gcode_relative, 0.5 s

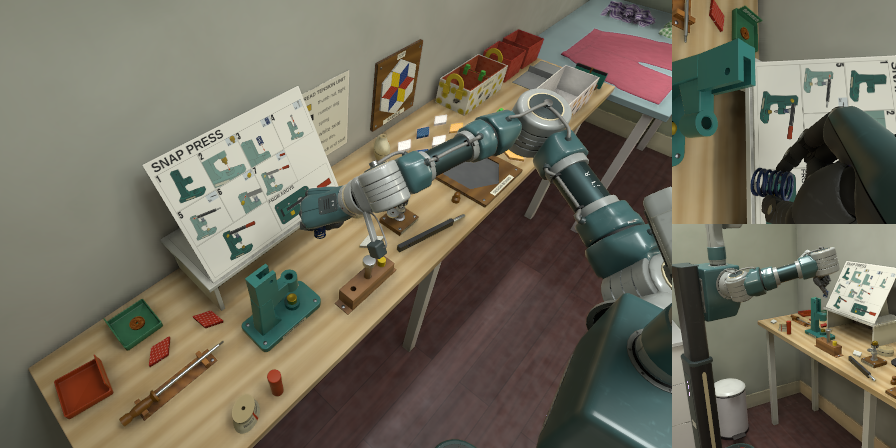R 606 -59 1099, 32 -35 -88, 74 68 0, 10, tips 15 30 124, 15 64 125, 7 45 62, -10 42 56, -22 42 51. Base. Camera 230 399 1771, 39 -54 -75, -80 -60 1

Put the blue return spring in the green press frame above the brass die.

G91 G1 X2.6 Y-0.1 Z-1.4 A0.0 B0.0 C0.0 S0.0
M100 (base) 2.3 0.4 0.1
